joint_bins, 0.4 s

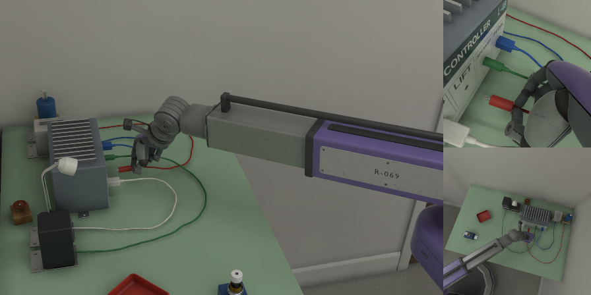R joints 45 84 200 -13 -54 64, 599 -568 41, 36 13 -92, -11 -98 -18, 0, tips 18 39 104, 20 55 103, 7 33 74, -8 29 67, -17 31 60. Torso joints 663. Base. Camera 831 655 961, -29 -77 -56, -95 32 5

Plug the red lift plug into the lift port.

127 129 133 129 126 128 0 128 128 128 128 128 128 128 128 128 128 128 128 128 128 128 128 128 128 128
